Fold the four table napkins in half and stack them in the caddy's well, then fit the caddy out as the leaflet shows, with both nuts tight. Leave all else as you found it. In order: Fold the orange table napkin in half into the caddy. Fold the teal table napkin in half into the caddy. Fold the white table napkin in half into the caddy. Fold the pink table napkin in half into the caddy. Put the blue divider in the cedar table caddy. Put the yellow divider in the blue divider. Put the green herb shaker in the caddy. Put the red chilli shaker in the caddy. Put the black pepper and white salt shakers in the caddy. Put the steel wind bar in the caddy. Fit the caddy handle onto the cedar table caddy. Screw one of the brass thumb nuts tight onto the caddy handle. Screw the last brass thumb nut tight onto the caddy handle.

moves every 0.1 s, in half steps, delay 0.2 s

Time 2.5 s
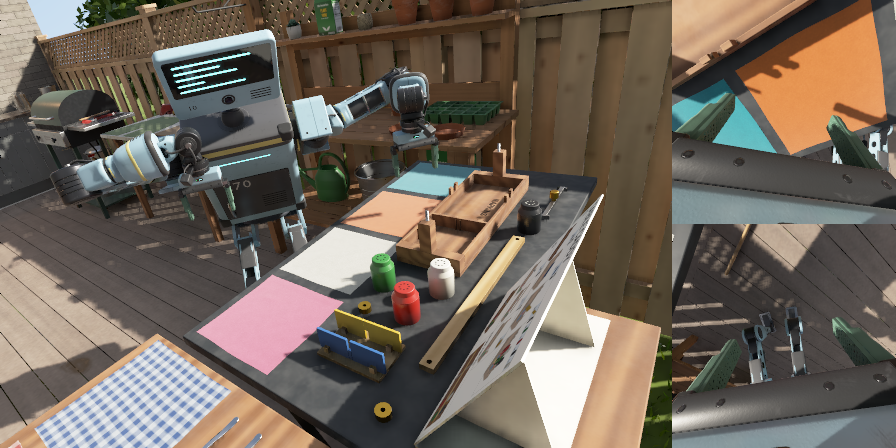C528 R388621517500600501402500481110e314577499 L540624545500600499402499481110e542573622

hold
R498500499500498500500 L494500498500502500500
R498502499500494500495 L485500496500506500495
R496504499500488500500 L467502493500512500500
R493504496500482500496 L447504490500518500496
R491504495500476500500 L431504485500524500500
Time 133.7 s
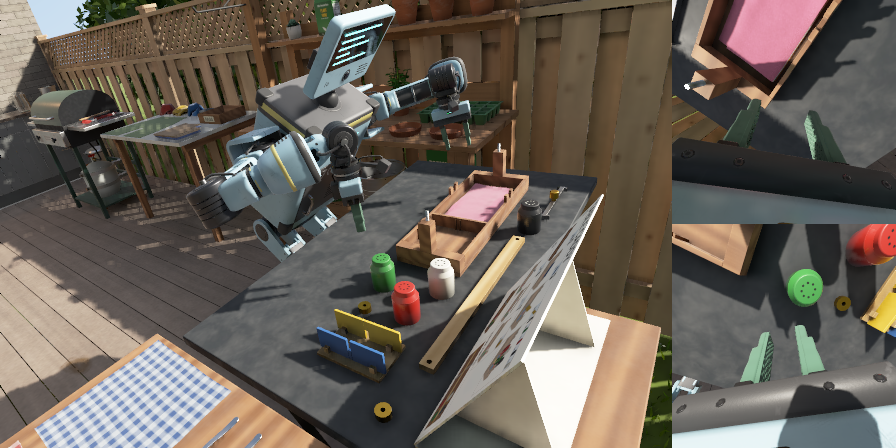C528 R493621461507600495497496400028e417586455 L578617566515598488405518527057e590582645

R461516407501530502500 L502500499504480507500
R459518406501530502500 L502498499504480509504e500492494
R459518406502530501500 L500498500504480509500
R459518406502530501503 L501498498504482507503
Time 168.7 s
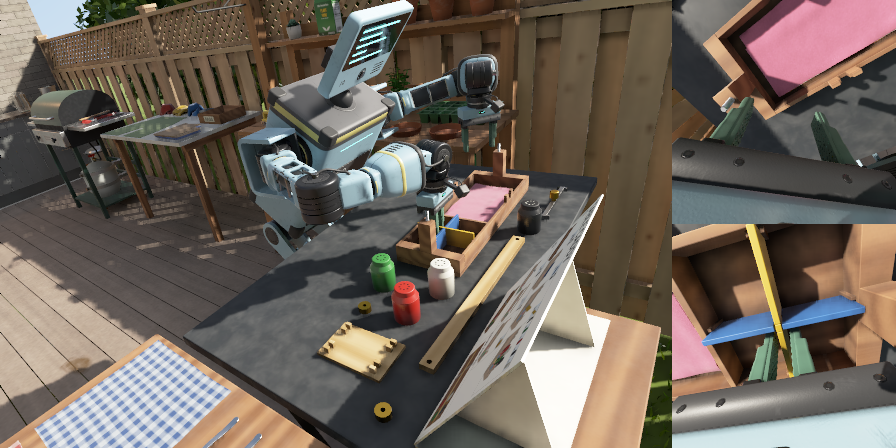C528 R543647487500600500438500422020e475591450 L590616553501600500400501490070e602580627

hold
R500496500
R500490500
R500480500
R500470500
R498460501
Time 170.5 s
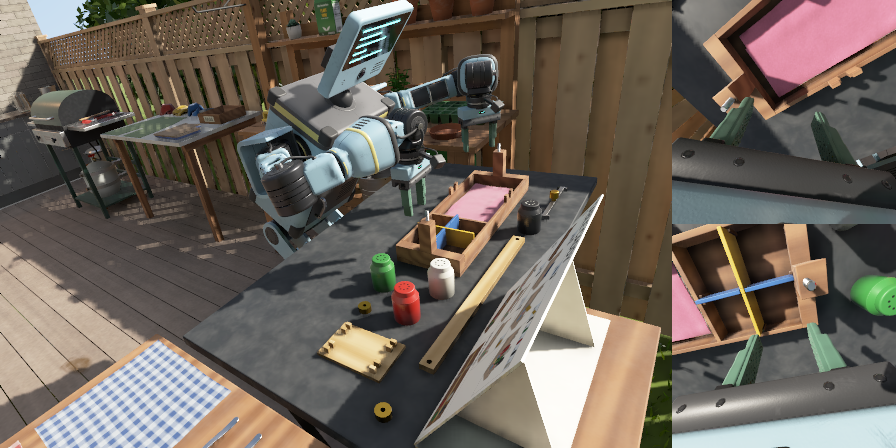C528 R527623479501600500437501422055e456582445 L590616553501600500400501490070e602580627

R444512439500500500503e425510492
R444516431500500500500e422514496
R445518429500500500503e426516498
R449516434e437516502
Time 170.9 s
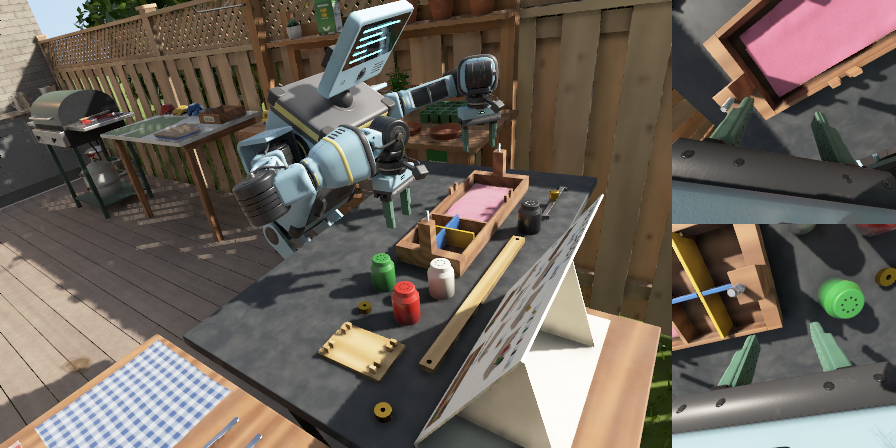C528 R516624468501600500437500422061e444583443 L590616553501600500400501490070e602580627

R457514445e447512504
R469512461e464508503
R482506476
R492502490
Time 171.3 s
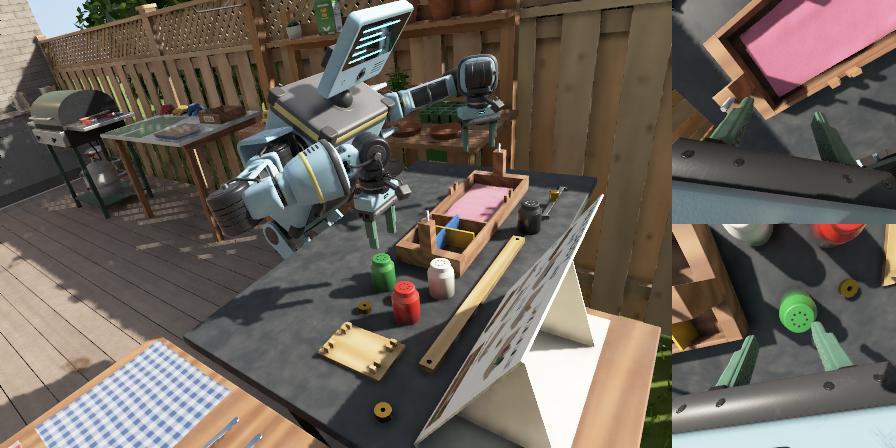C528 R505628453501600500437501422064e428587444 L590616553501600500400501490070e602581627

hold
hold
R500506500
R500512500499500502500
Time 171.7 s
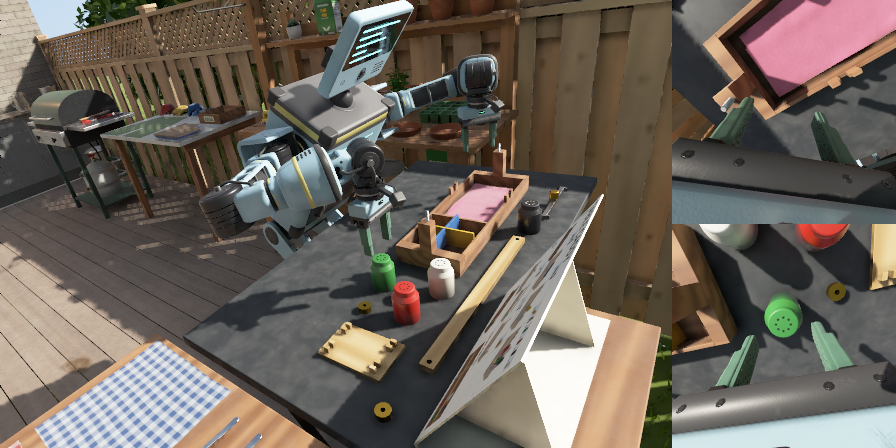C528 R503629451501600500437501422064e427587444 L590616553501600500400501490070e602581627

R501522498
R502528499
R502534501
R500532500
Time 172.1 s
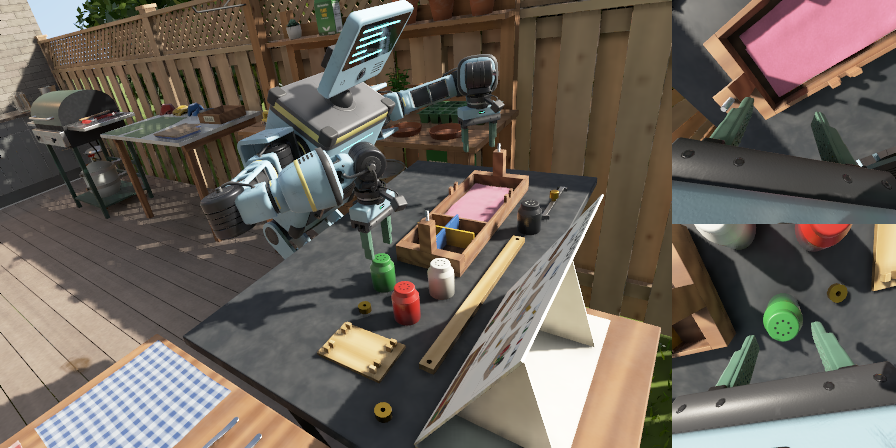C528 R503632451500600500437500422064e427588444 L590616553501600500400501490070e602581627

R500526500
R500520500
R500514500
R500510500
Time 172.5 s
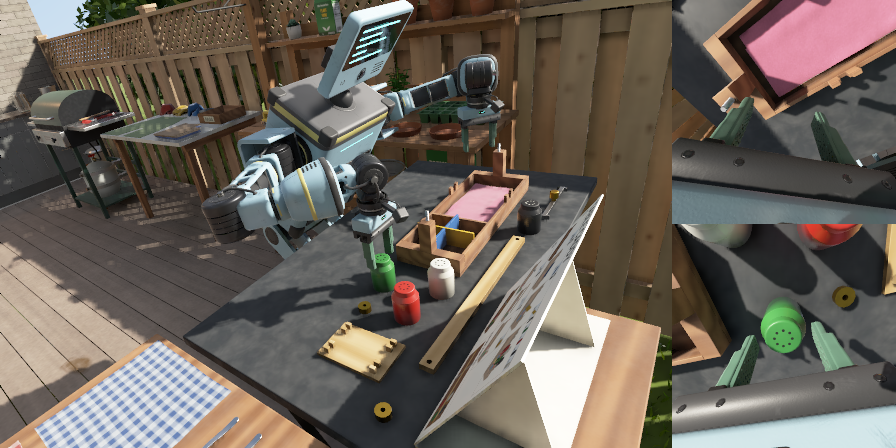C528 R503639451500600500437500422064e427591444 L590616553501600500400501490070e602581627

hold
hold
hold
R500500500502500501494
hold
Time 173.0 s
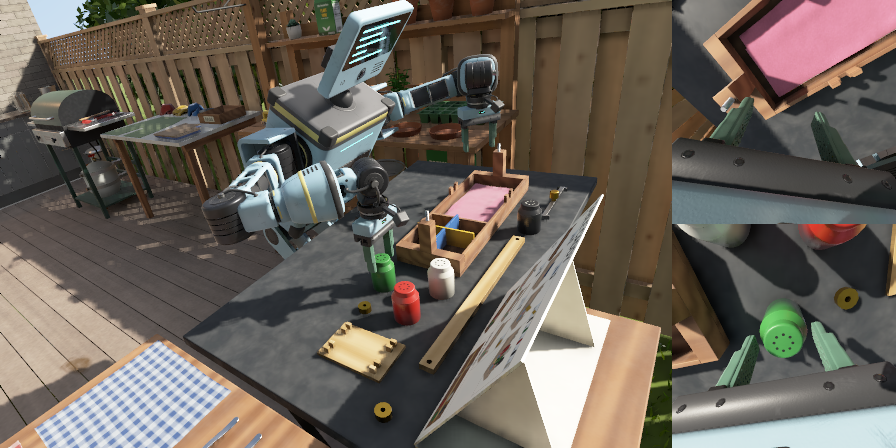C528 R503640451500600500437500422064e426591444 L590616553501600500400501490070e602581627

R500500500500500500494
R500500500500500500494
R500498500500500500494
R500500500500500500494
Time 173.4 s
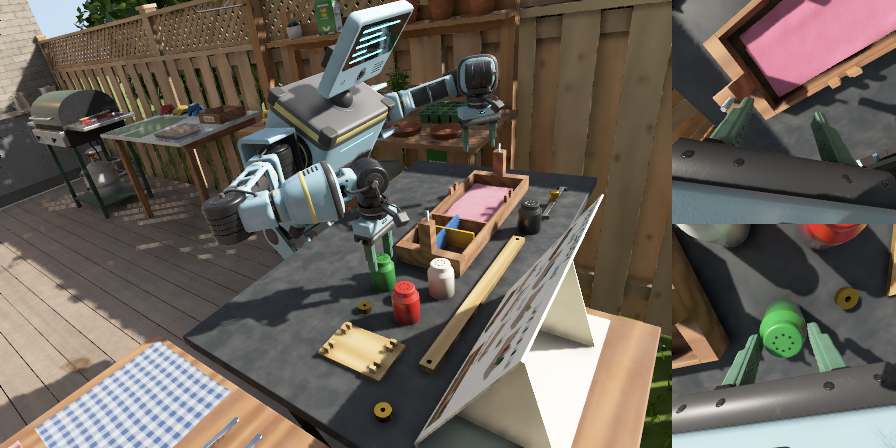C528 R503640451500600501437500422052e427591444 L590616553501600500400501490070e602581627

R500500500500500500494
R500500500500500500494
hold
R500502500500500500494
hold
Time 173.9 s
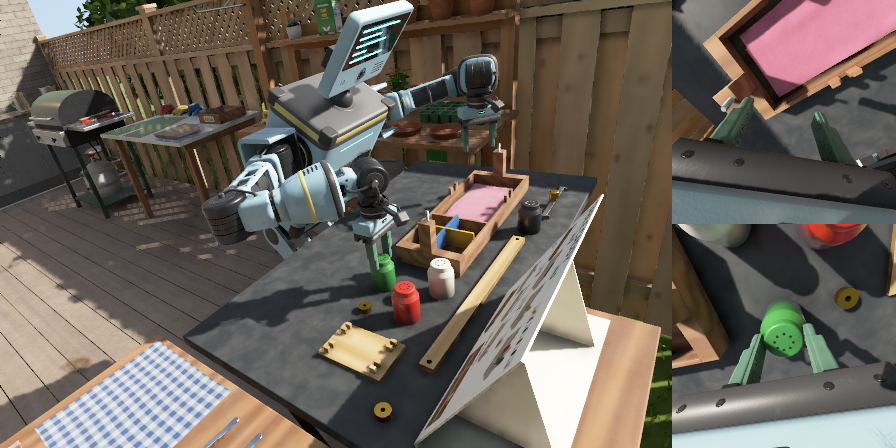C528 R503640451500600501437500422044e427591444 L590616553501600500400501490070e602581627

hold
hold
R500502500500500500504
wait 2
R500500500
R500496500
R500488500
R500480500498500499500
R501470504498500499504
R502462509
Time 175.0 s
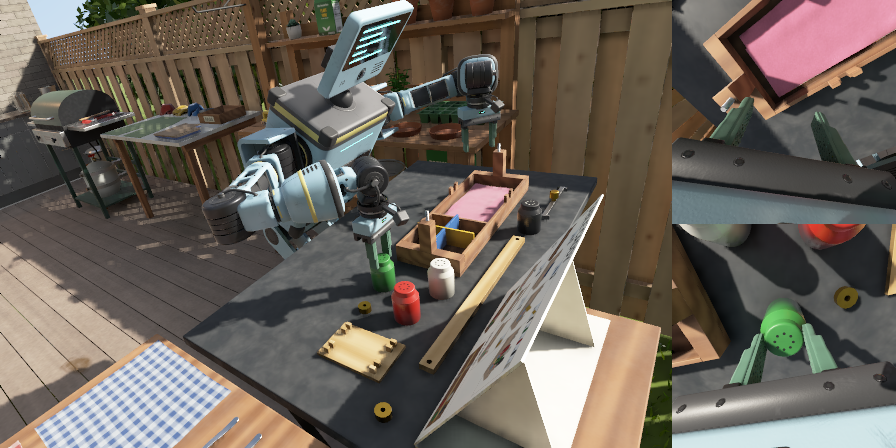C528 R503638451500600501437500422043e427591444 L590616553501600500400501490070e602581627

R503454511e511478499
R505448518
R512448526
R518452534
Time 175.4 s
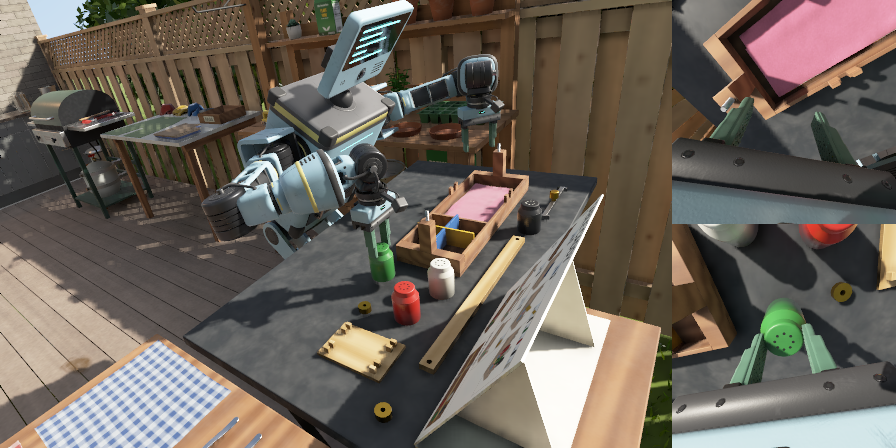C528 R504631453500600500437500422043e428588444 L590616553501600500400501490070e602581627

R526464540
R532476548
R539488554
R542494557e559480504
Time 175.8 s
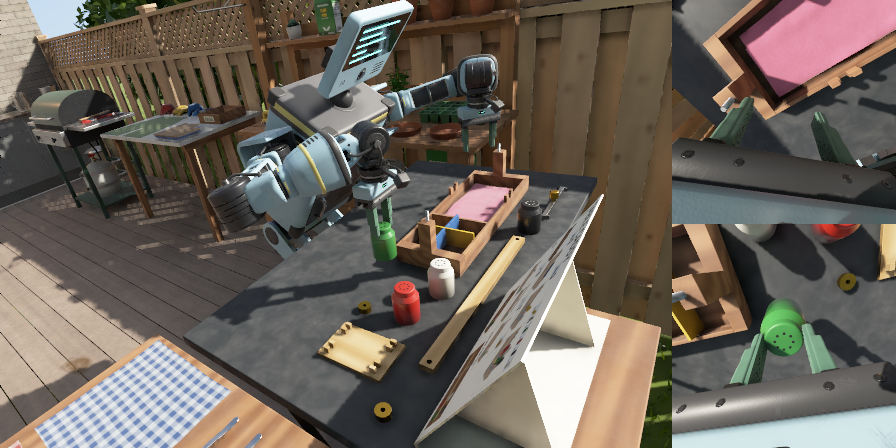C528 R507621459500600500437500422043e434584443 L590616553501600500400501490070e602581627

R547498554
R548496550
R552500543
R555500536
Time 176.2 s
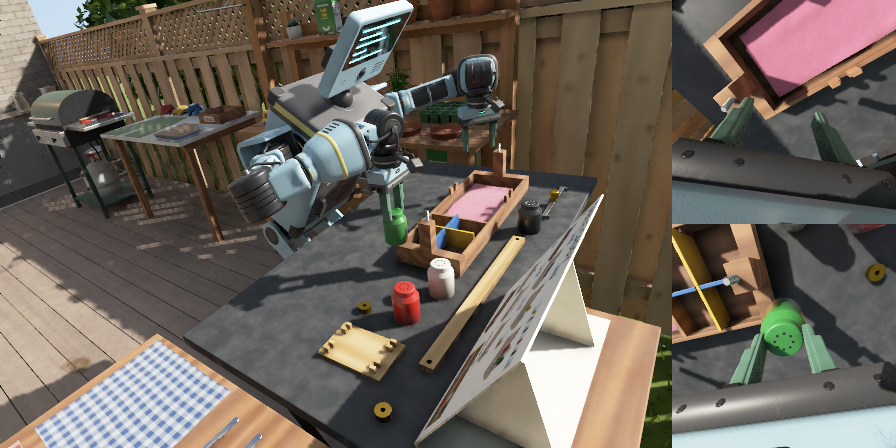C528 R518619473500600500437500422043e450580444 L590616553501600500400501490070e602580627

R554506529
R548512523
R534522513
R521530508
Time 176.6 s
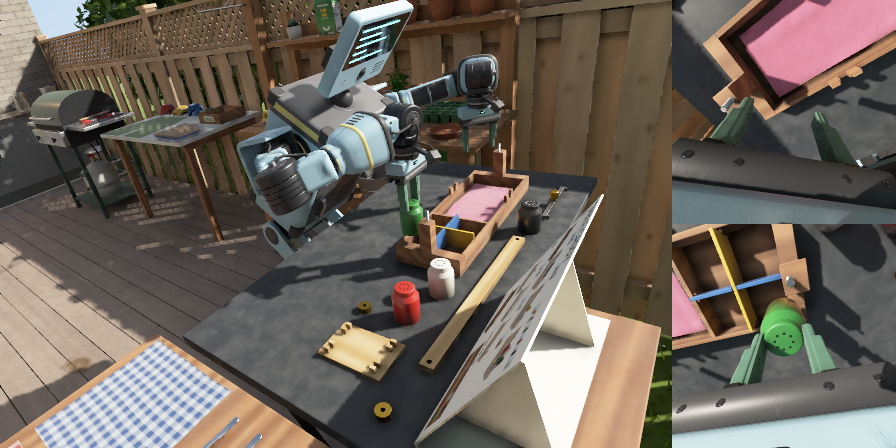C528 R529620480500600500437500422043e462580446 L590616553501600500400501490070e602580627

R510540503
R504542501e501514498
R500540500
R500534500
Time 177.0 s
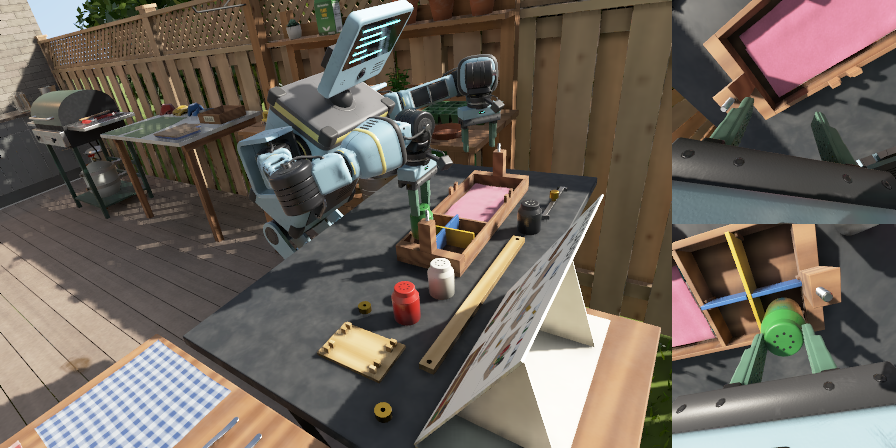C528 R533628481500600500437500422043e465583447 L590616553501600500400501490070e602580627

R498526499
R498516499
hold
hold
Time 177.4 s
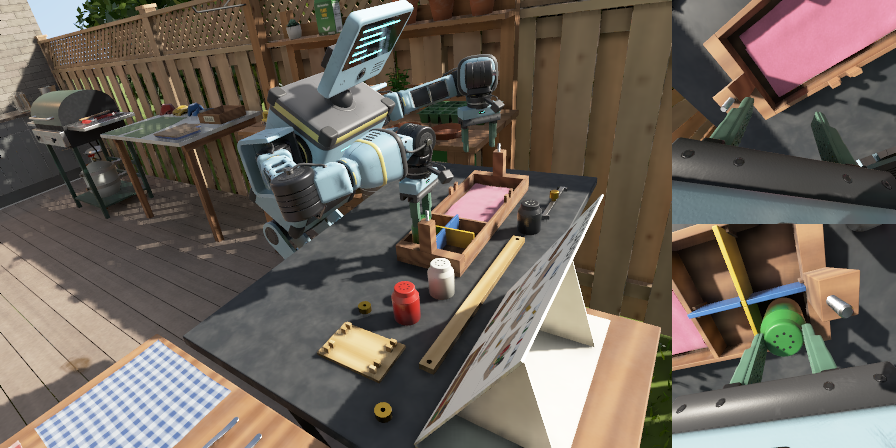C528 R533635481500600500437500422043e464586446 L590616553501600500400501490070e602580627

hold
R502500501
R500504500
R500508500
R500508500
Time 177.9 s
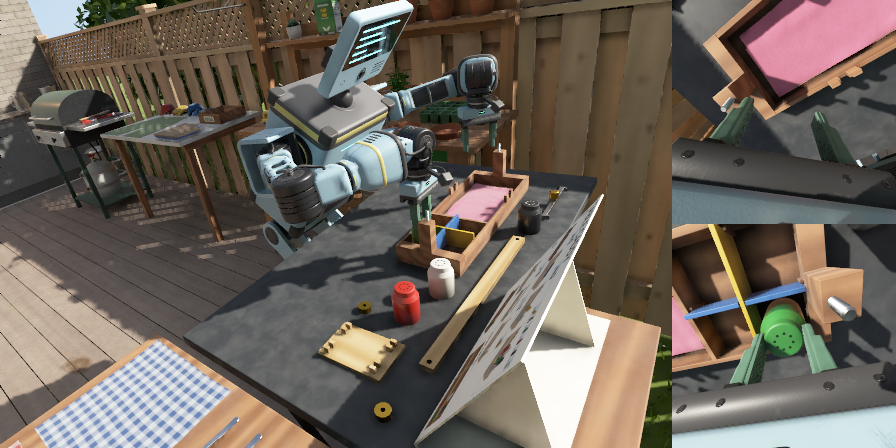C528 R533635481500600500437500422043e465586446 L590616553501600500400501490070e602580627

R499510502
R500498500
hold
hold
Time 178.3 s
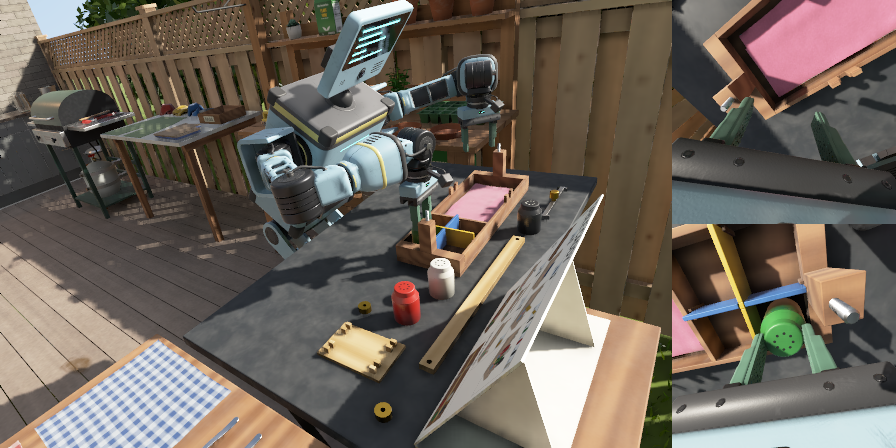C528 R533636481500600500437500422043e464587446 L590616553501600500400501490070e602580627

R499500502
hold
hold
R500500500
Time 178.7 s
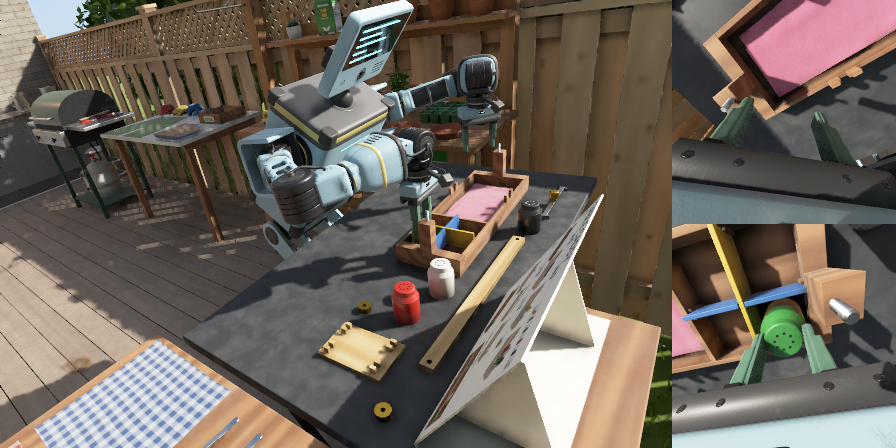C528 R533636481500600500437500422043e465587446 L590616553501600500400501490070e602580627

R500504500500500500515
hold
hold
hold
hold
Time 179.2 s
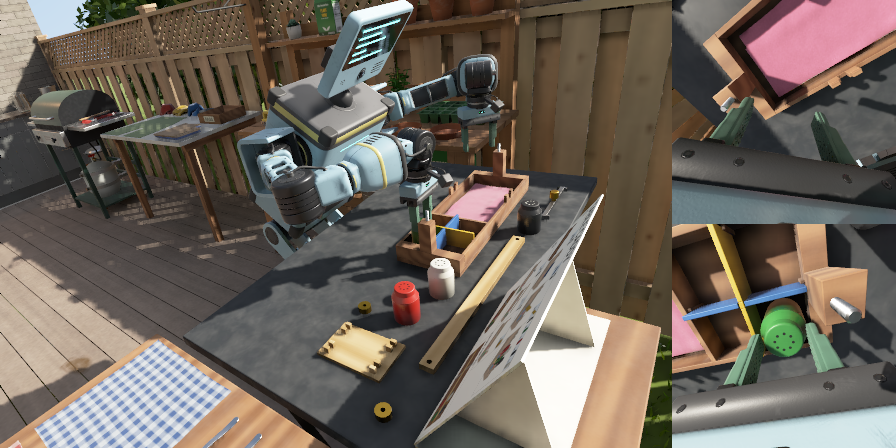C528 R533636481500600500437500422058e465587446 L590616553501600500400501490070e602580627

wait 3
R500496500
R500492500
R500486500
R500480500
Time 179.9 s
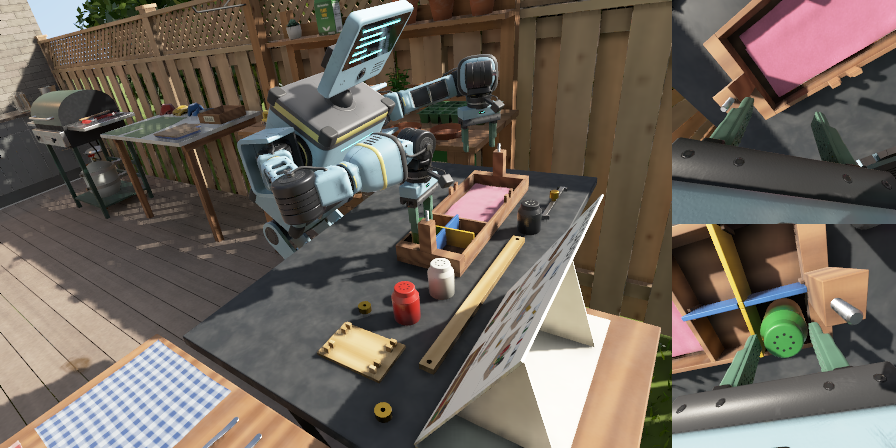C528 R533636481500600500437500422058e465587446 L590616553501600500400501490070e602580627

R496474499
R490470497
R481468495
R472468488
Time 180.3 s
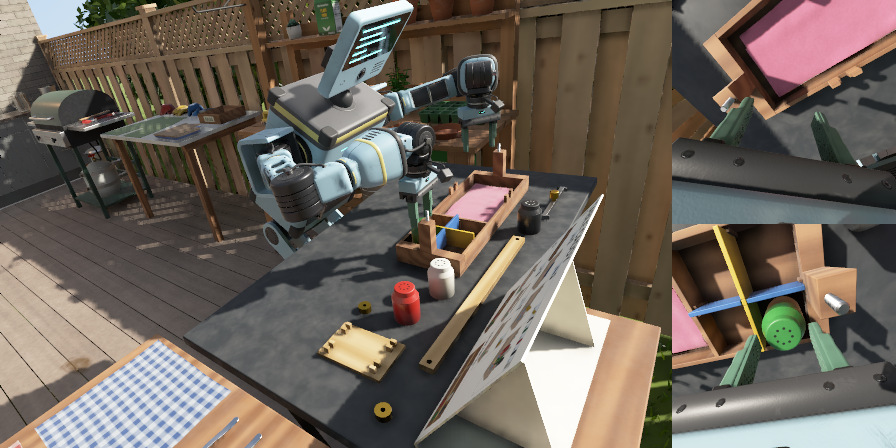C528 R533632481500600500437500422058e464585446 L590616553501600500400501490070e602580627

R463470482
R457474474500498500503
R453480458
R451488445e434500490
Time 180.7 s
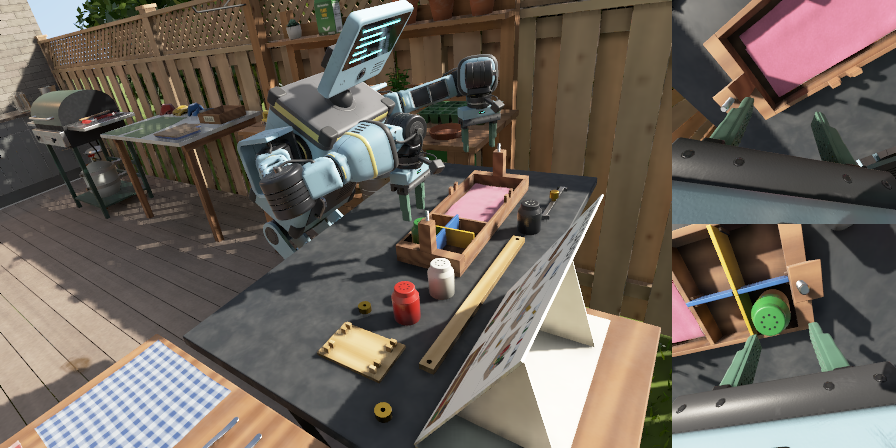C528 R526624478500600500437500422058e456582445 L590616553501600500400501490070e602580627

R452496431e429500493
R459502423
R469508415
R483508410
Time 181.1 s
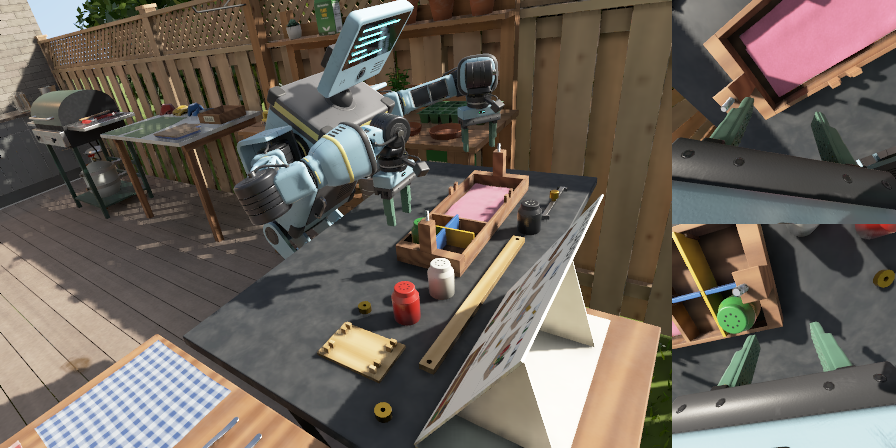C528 R516623466500600500438500421061e442583443 L590616553501600500400501490070e602581627

R492512407
R499514404
R501514405
R500516407e504500499
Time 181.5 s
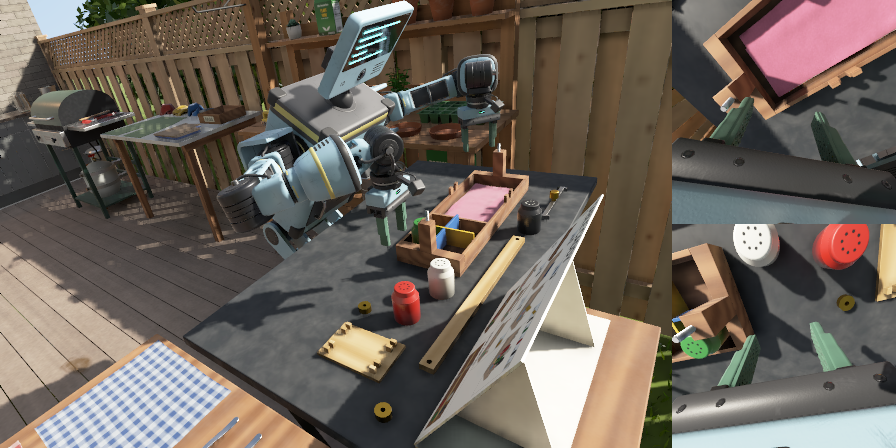C528 R513624449500600500438500421061e437586443 L590616553501600500400501490070e602581627

R500514415
R502510426
R502508447
R503504468
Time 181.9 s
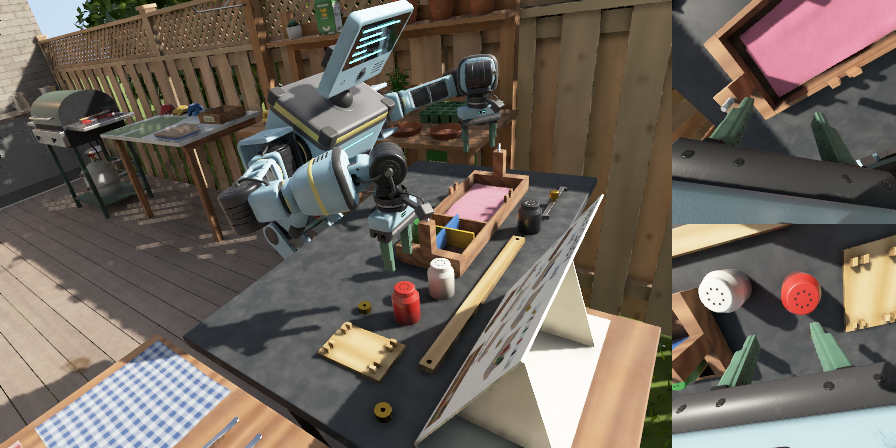C528 R512628427500600500438500421061e438587443 L590616553501600500400501490070e602580627

R502502486
hold
hold
R502506501
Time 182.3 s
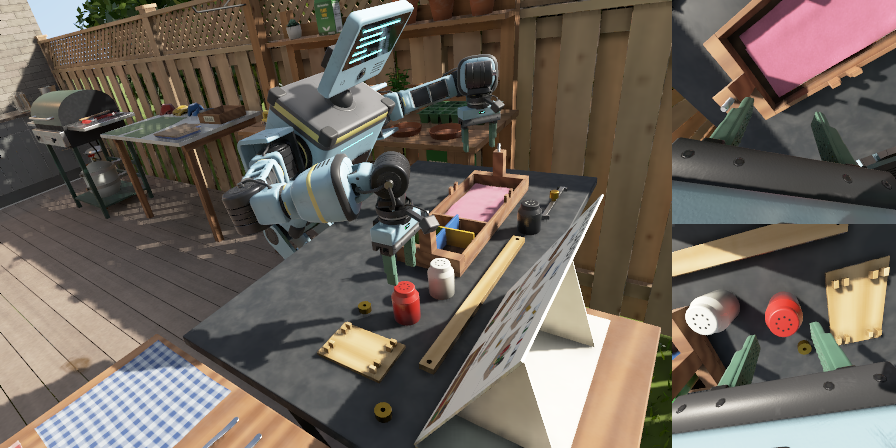C528 R512628421500600500438500421061e439587443 L590616553501600500400501490070e602580627

R502512501500502500500
R500520500
R501526498
R501530498
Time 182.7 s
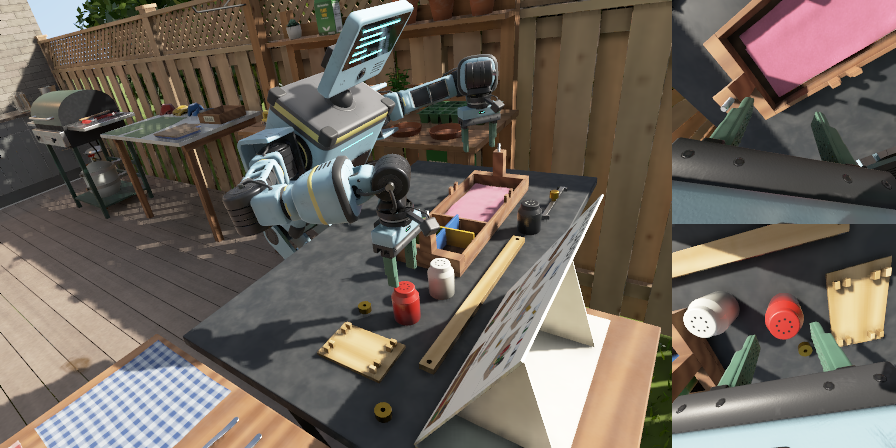C528 R513631421500600500437500422061e439588443 L590616553501600500400501490070e602580627

R500532500
R500526500
R502520501
R500514500
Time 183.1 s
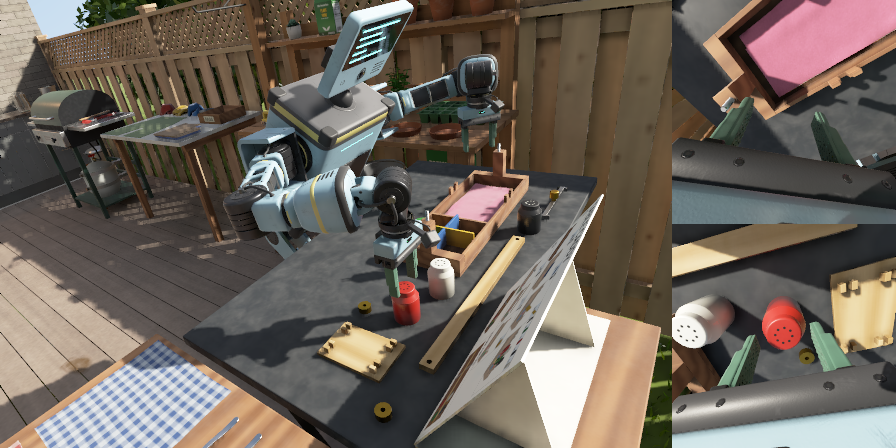C528 R513637421500600500437500422061e439590442 L590616553501600500400501490070e602580627

R500508500
hold
hold
hold
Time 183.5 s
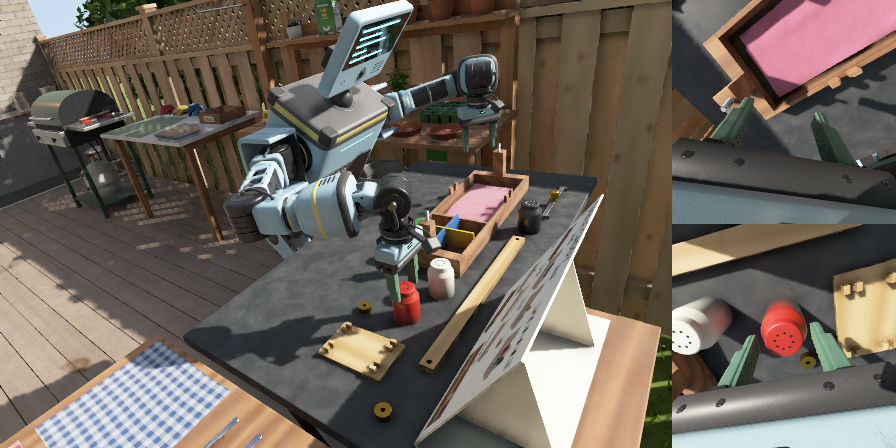C528 R513639421500600500437500422061e439591442 L590616553501600500400501490070e602580627

R500500500500500500494
hold
R500500500500500500494
hold
R500500500500500500494
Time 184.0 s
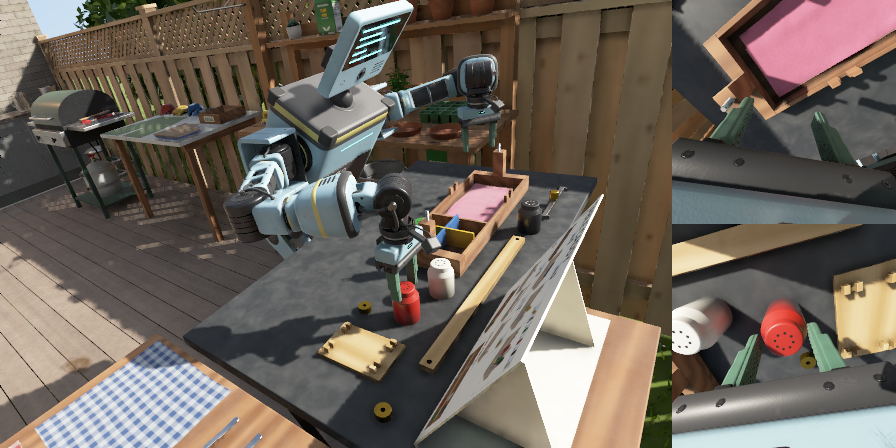C528 R513639421500600500437500422051e439591442 L590616553501600500400501490070e602580627

hold
R500500500500500500494
hold
hold
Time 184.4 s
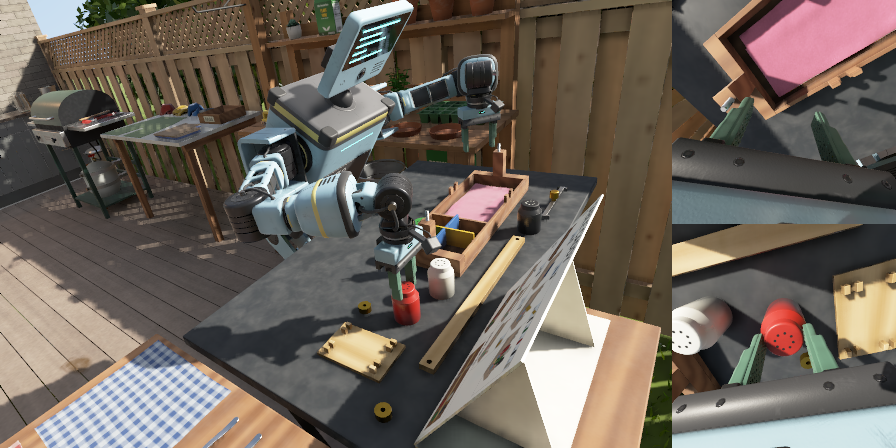C528 R513639421500600500437500422043e439591442 L590616553501600500400501490070e602580627

hold
R500500500500500500494
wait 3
R500498500
R500494500
R500486500
R499478502
R499470504
R498464506
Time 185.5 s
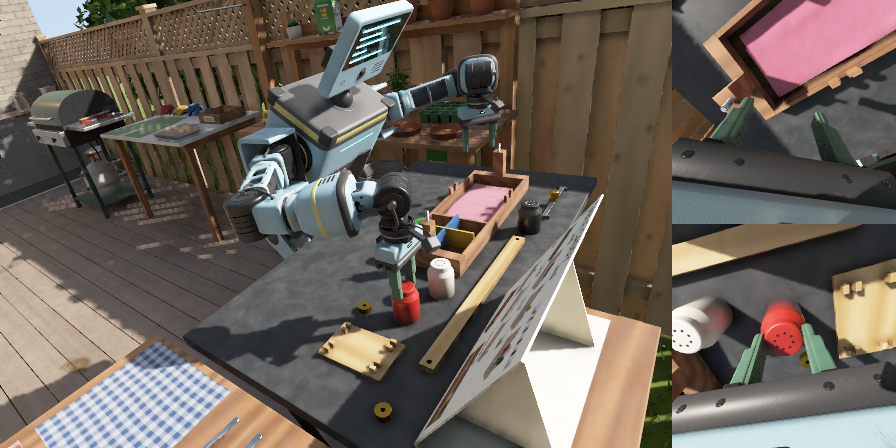C528 R513638421500600500437500422043e439590442 L590616553501600500400501490070e602580627

R499456512e498478501
R499450518
R498446524
R497446528
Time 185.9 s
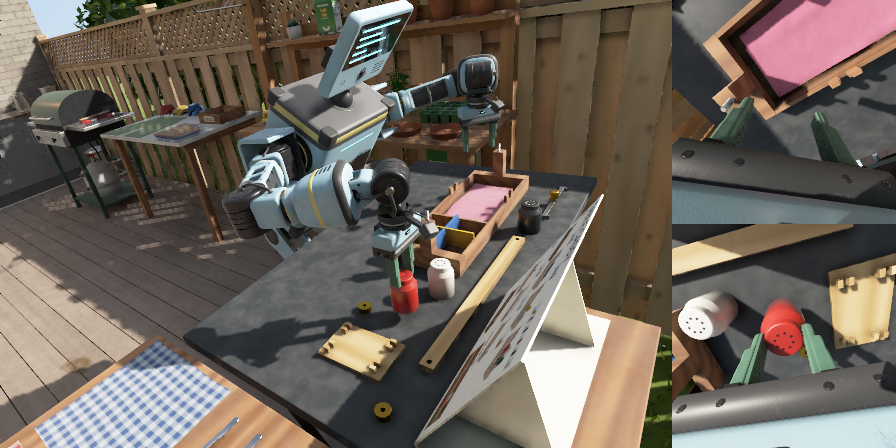C528 R512629423500600500437500422043e439587443 L590616553501600500400501490070e602580627

R496450530
R496456536
R498466547
R495476557
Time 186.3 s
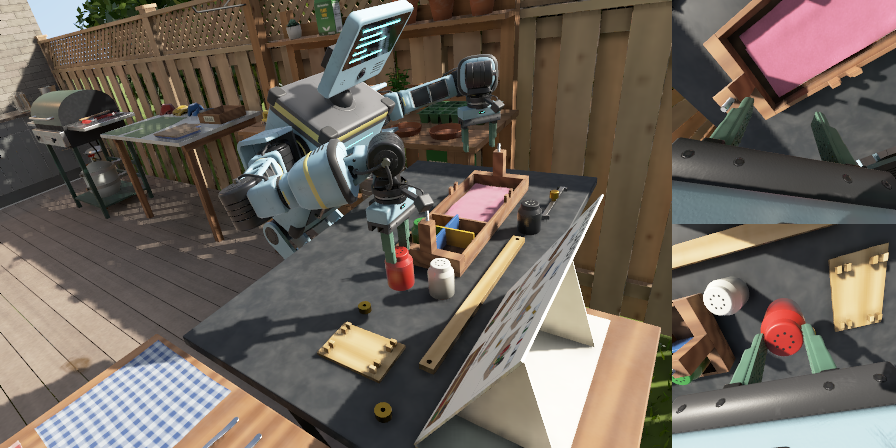C528 R512620428500600500437500422043e438584443 L590616553501600500400501490070e602580627

R495484563
R494490569e491490502
R493494571e493488502
R495494571
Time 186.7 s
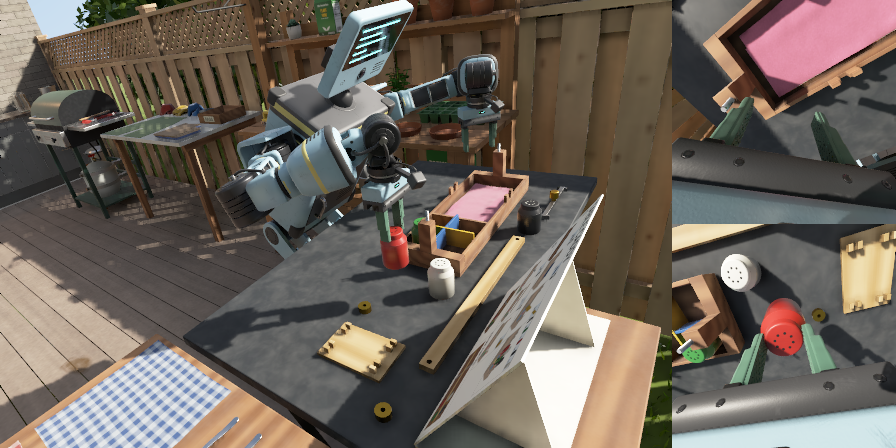C528 R511614441500600499437500422043e437582443 L590616553501600500400501490070e602580627

R500494568
R504494568
R514496564
R523496562
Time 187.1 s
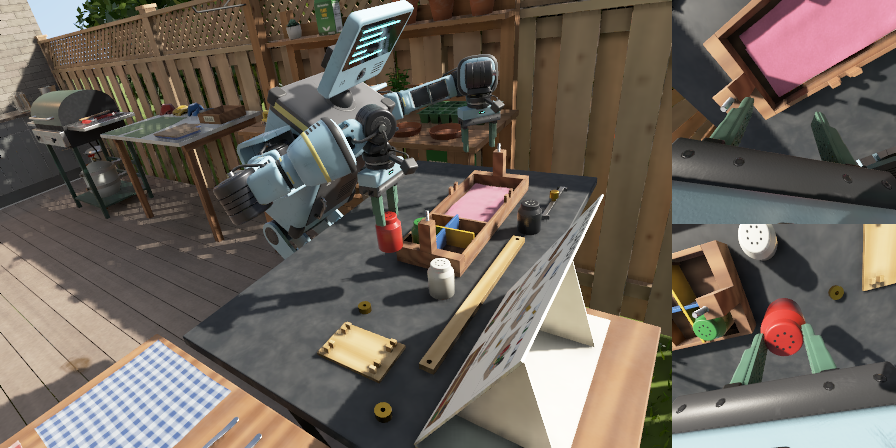C528 R510613455500600500437500422043e437580444 L590616553501600500400501490070e602581627

R530498558
R534498557
R539500556e552484508
R543500555e557482511
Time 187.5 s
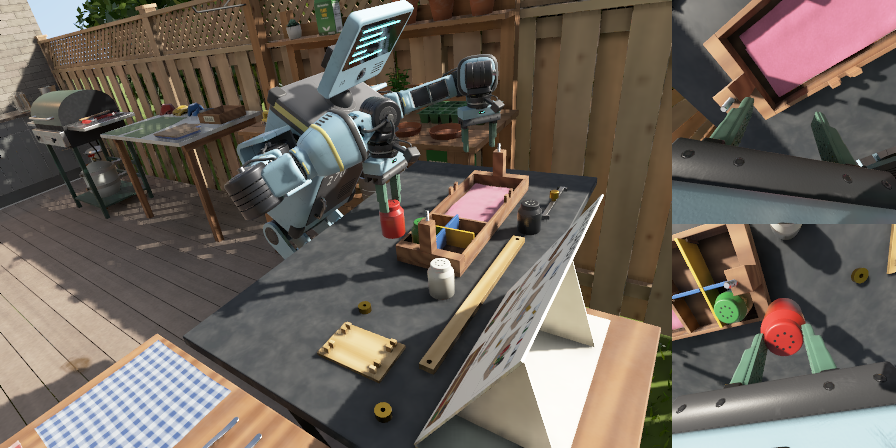C528 R516612469500600500437500422043e447578444 L590616553501600500400501490070e602581627

R551498555e563486513
R560498556e573486520
R565500557
R567500558
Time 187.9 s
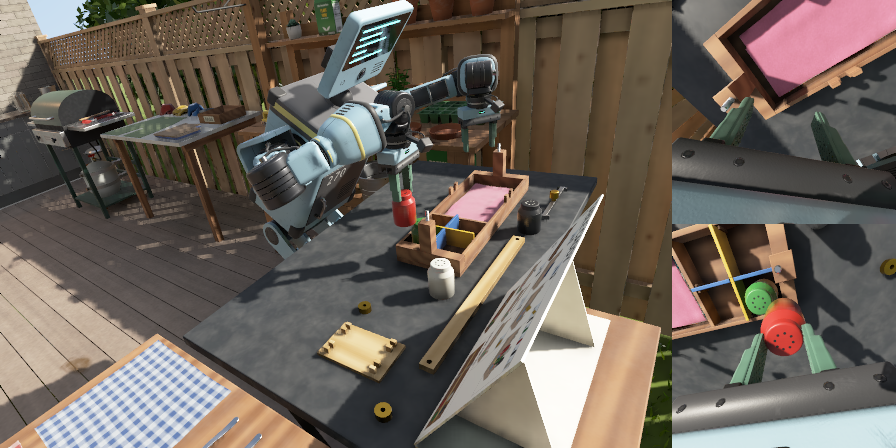C528 R526612481500600500437500422043e461575447 L590616553501600500400501490070e602580627

R564500553
R556506544
R543512532
R529520522
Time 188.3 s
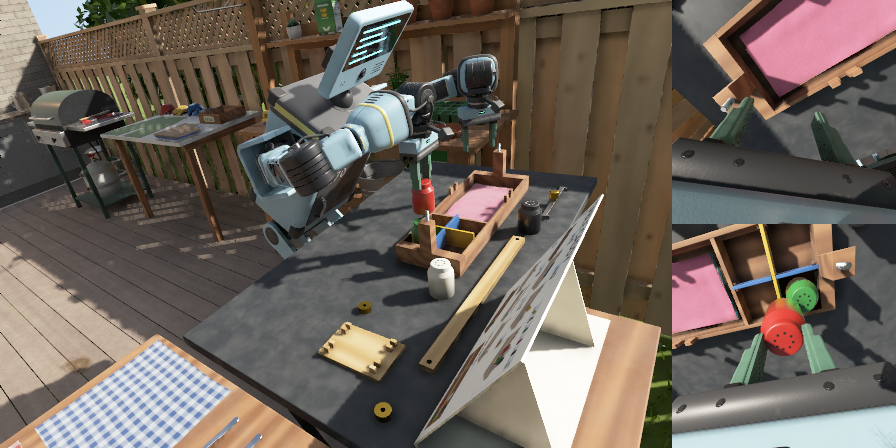C528 R540613493500600500437500422043e477574454 L590616553501600500400501490070e602581627

R517526513
R511532505e508508502
R506538502
R504540501
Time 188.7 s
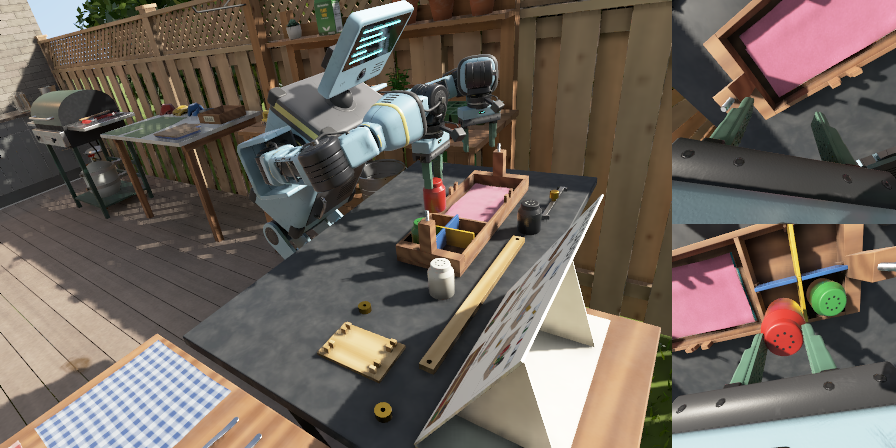C528 R545617497500600500437500422043e482576456 L590616553501600500400501490070e602581627

R502544501
R500544500
R498542499
R500536500
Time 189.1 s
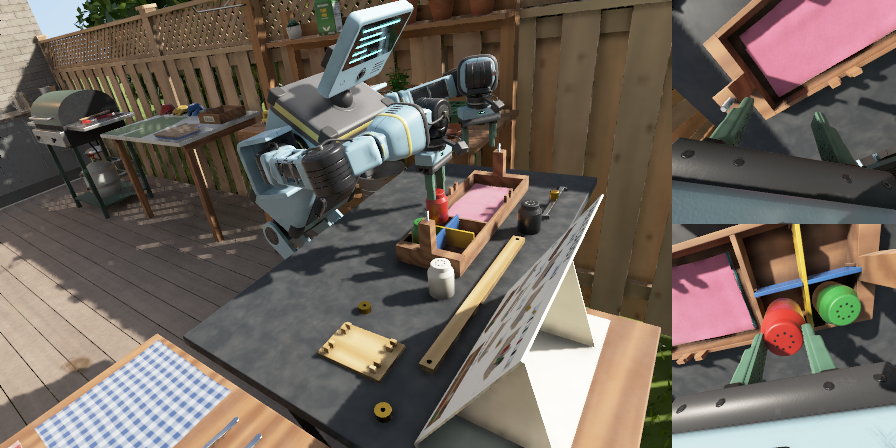C528 R546626498500600500437500422043e482580455 L590616553501600500400501490070e602580627

R500526500
R500516500
hold
hold
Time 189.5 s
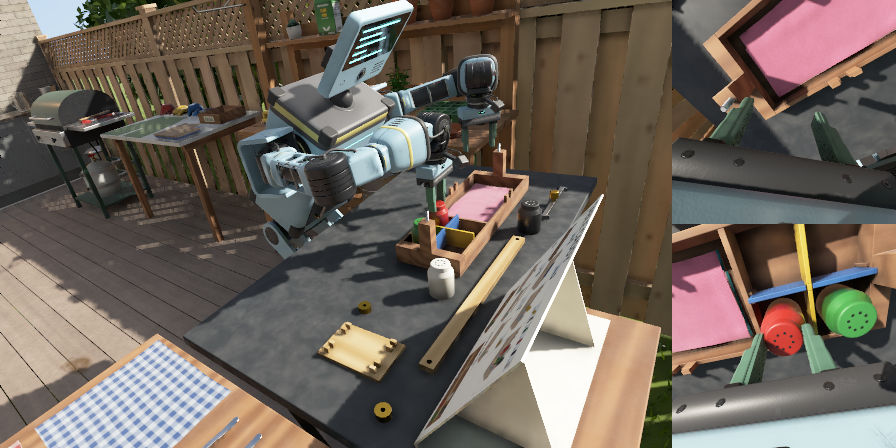C528 R546634498500600500437500422043e482584454 L590616553501600500400501490070e602580627

hold
R500500500
R500502500
R500506500
R500506500
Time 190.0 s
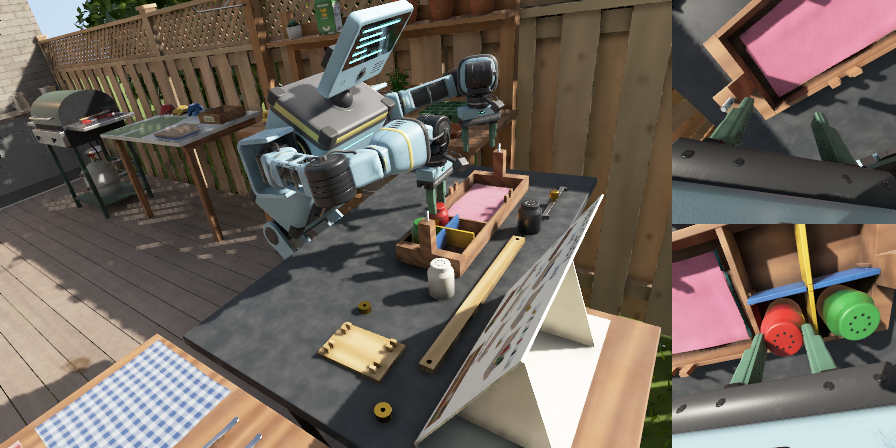C528 R546634498500600500437500422043e482584454 L590616553501600500400501490070e602580627

R500506500
R500506500
R500506500
R500500500
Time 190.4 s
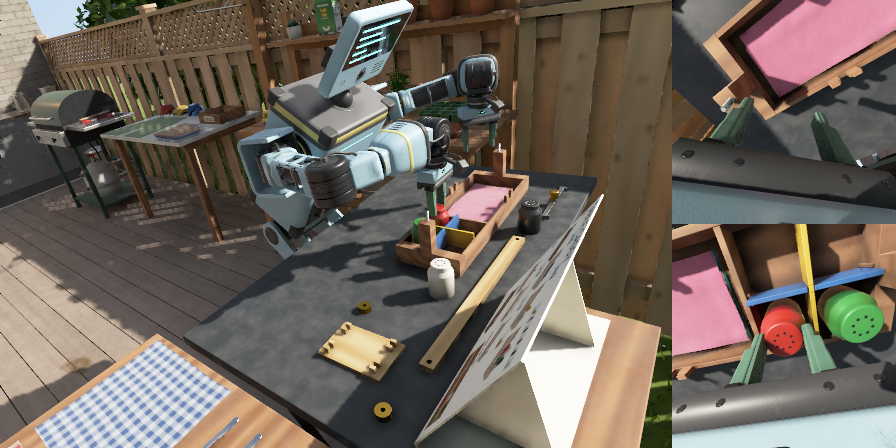C528 R546636498500600500437500422043e482585454 L590616553501600500400501490070e602580627

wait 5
R500500500500500500515
hold
hold
hold
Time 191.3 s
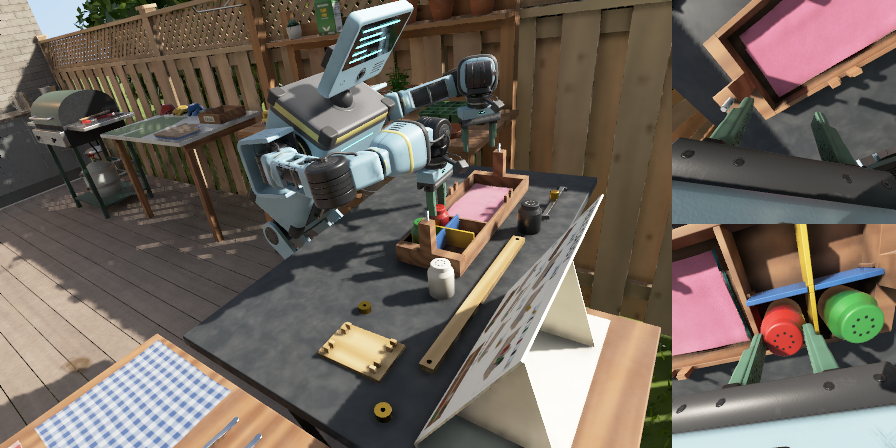C528 R546636498500600500437500422053e482585454 L590616553501600500400501490070e602580627

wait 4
R500496500
R500492500 L502500499
R500486500 L503500497
R500480500 L506500493500498500500
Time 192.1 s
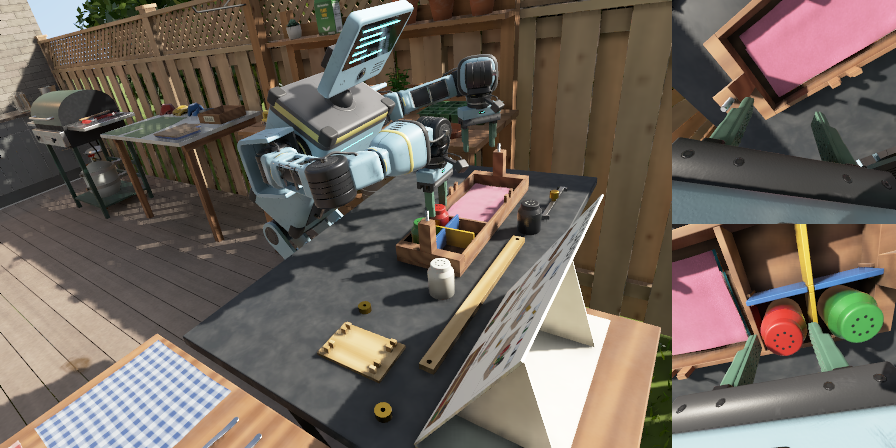C528 R546635498500600500437500422058e482584454 L590616553501600500400501490070e602580627

R501474498 L508500488498496501500
R504470493 L512500480496494501500
R508468486 L517500469494492498500
R510466478 L522502456490488497500
